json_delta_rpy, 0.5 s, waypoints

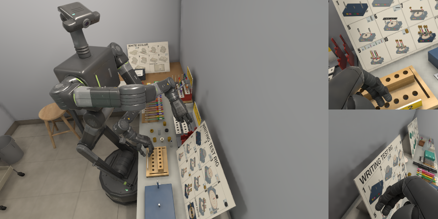R 534 -24 249, 40 9 -91, 42 -90 9, 13, tips 15 33 124, 23 61 125, 6 61 125, -10 40 66, -22 39 60. L 325 -184 79, 18 -27 -95, -93 -36 -7, 11, tips 15 -33 124, 24 -60 126, 6 -60 125, -9 -40 66, -21 -39 60. Base. Camera 599 -689 928, -21 71 -67, 97 25 -4

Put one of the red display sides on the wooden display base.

{"right": {"position": {"x": 38.0, "y": 23.4, "z": -134.7}, "rotation": {"roll": 1.8, "pitch": -1.6, "yaw": -4.2}, "thumb": {"thumb_x": 0.0, "thumb_y": -0.1, "thumb_z": 0.0}, "index": {"index_x": 0.0, "index_y": 0.2, "index_z": 0.0}, "middle": {"middle_x": 0.0, "middle_y": -0.4, "middle_z": 0.2}, "ring": {"ring_x": 0.0, "ring_y": 0.2, "ring_z": 0.5}, "little": {"little_x": 0.2, "little_y": -0.1, "little_z": 0.3}}, "left": {"position": {"x": 0.0, "y": 0.1, "z": -0.4}, "thumb": {"thumb_x": -0.1, "thumb_y": 0.0, "thumb_z": 0.0}, "index": {"index_x": 0.0, "index_y": -0.1, "index_z": 0.0}, "middle": {"middle_x": 0.0, "middle_y": 0.3, "middle_z": 0.0}, "ring": {"ring_x": -0.1, "ring_y": 0.2, "ring_z": -0.3}, "little": {"little_x": -0.3, "little_y": -0.4, "little_z": -0.8}}, "base": {"forward": -0.2, "left": -0.1, "turn_left": 0.0}}
